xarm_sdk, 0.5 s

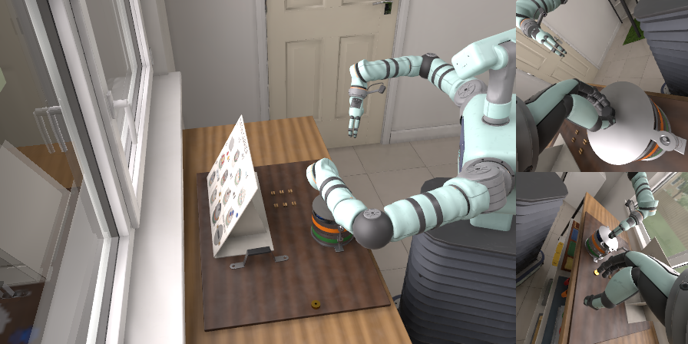R 429 -225 1015, 1 0 -100, 8 100 0, 48, tips 13 9 105, 20 69 106, 5 69 105. L 440 96 948, -1 -1 -100, 11 99 -1, 18, tips 13 -24 105, 20 -54 105, 5 -55 105. Base. Camera 280 1259 1954, 26 -75 -61, -95 -30 -4
right.set_servo_cartesian([429.1, -224.6, 1015.0, 179.8, 0.3, 175.2])
right.set_gripper_position(501)
right.move_thumb(12.9, 9.3, 104.7)
right.move_index(20.3, 69.3, 105.6)
right.move_middle(5.4, 69.4, 105.5)
left.set_servo_cartesian([439.7, 95.9, 947.8, -179.1, -0.5, 173.8])
left.set_gripper_position(192)
left.move_thumb(13.1, -23.6, 104.5)
left.move_index(20.1, -54.2, 105.4)
left.move_middle(5.4, -54.7, 105.4)
base.move(0.0, 0.0, 0.0)

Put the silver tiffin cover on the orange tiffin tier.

right.set_servo_cartesian([429.1, -224.8, 1015.0, 179.8, 0.3, 175.2])
right.set_gripper_position(502)
right.move_thumb(12.9, 9.5, 104.7)
right.move_middle(5.4, 69.8, 105.5)
left.set_servo_cartesian([439.6, 95.6, 929.3, -179.2, -0.5, 173.8])
left.set_gripper_position(37)
left.move_thumb(13.9, -30.4, 102.8)
left.move_index(19.4, -50.9, 104.6)
left.move_middle(5.3, -51.2, 104.2)
base.move(0.0, 0.1, 0.0)
